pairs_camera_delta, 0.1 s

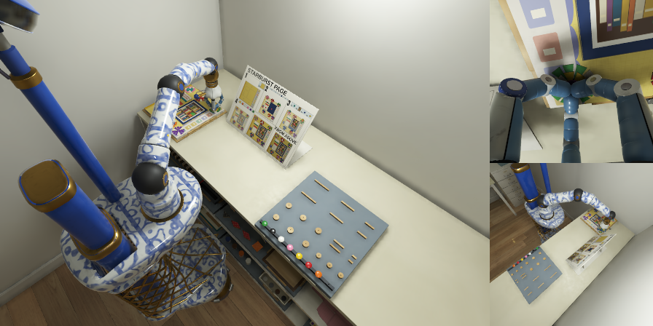R -160 -291 1443, 0 62 79, -6 -79 62, 1, tips 0 -9 133, 7 4 132, -7 4 132. Base. Camera 983, 0 -62 -79

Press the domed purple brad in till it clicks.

position x=+1 y=+3 z=+4 rotation rx=-0.3 ry=+0.0 rz=+0.1 grip=-1 thumb thumb_x=+0 thumb_y=+3 thumb_z=-1 index index_x=-4 index_y=-3 index_z=-2 middle middle_x=+4 middle_y=-2 middle_z=-2 | base forward=+0 left=+0 turn_left=+0.0
